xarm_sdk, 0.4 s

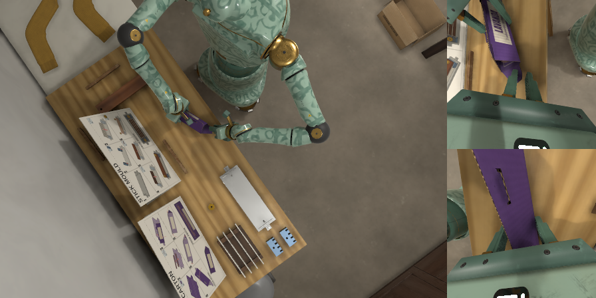R 481 29 23, -1 11 -99, 100 9 0, 55. L 441 183 38, 22 -61 -76, -75 40 -54, 17. Base. Camera 559 317 1528, -5 -3 -100, -62 78 1
right.set_servo_cartesian([481.3, 29.2, 22.9, 179.8, -6.3, 95.4])
right.set_gripper_position(428)
left.set_servo_cartesian([441.0, 183.0, 37.6, -144.9, -21.4, -132.4])
left.set_gripper_position(132)
base.move(0.0, 0.0, 0.0)

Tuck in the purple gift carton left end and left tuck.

right.set_servo_cartesian([481.2, 29.2, 23.1, 179.7, -6.3, 95.4])
right.set_gripper_position(313)
left.set_servo_cartesian([452.0, 179.0, 36.3, -150.5, -23.8, -130.2])
base.move(0.1, -0.2, 0.0)
